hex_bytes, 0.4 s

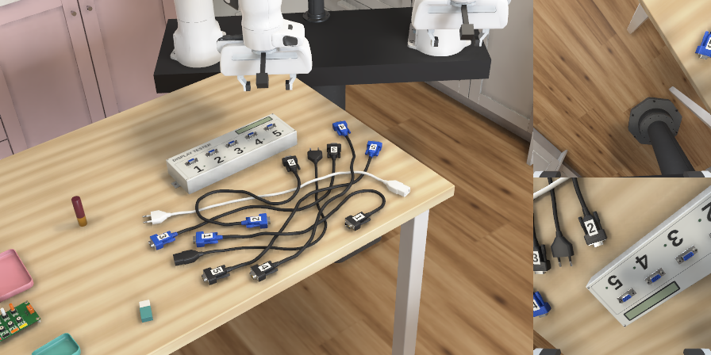R -52 874 1418, 1 100 -1, -100 1 7, 80. L 369 811 1460, -2 100 -2, -100 -2 6, 80. Camera 1852, -4 63 78, 100 6 0

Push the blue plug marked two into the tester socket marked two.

9BA87C8A4917844B33000A339358756959D1A63000
